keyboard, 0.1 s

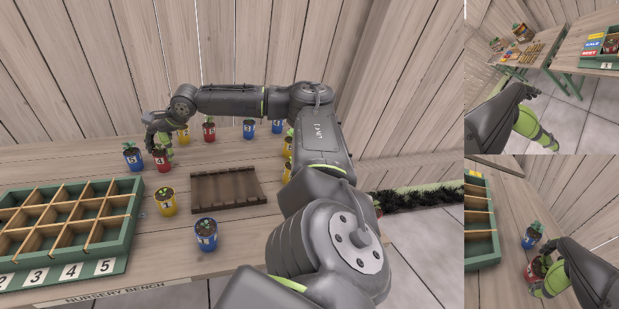R -227 400 519, -10 99 -12, -81 -1 59, 68, tips 15 5 124, 24 88 125, 6 88 125, -10 40 66, -22 39 60. L -538 248 -143, 0 100 1, 90 1 -44, 96, tips 15 12 123, 21 -106 124, 4 -106 125, -13 -107 122, -28 -104 102. Base. Head -59 38. Camera 1286, 0 61 79, 100 0 0

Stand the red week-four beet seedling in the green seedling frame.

R> x3 thumb 1 5 0 index -1 -2 0 middle -1 -2 0
